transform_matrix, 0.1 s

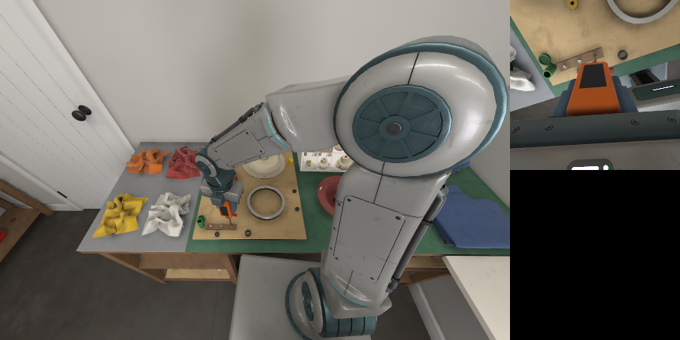R 285 280 179, -1 -1 -100, -16 -99 1, 42. Base. Camera 0 158 717, 64 7 -77, 10 -99 0
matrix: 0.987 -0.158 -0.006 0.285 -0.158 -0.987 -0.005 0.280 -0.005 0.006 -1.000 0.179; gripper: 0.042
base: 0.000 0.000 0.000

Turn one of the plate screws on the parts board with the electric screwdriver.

matrix: 0.976 -0.217 0.003 0.284 -0.217 -0.976 -0.003 0.280 0.003 0.002 -1.000 0.179; gripper: 0.032
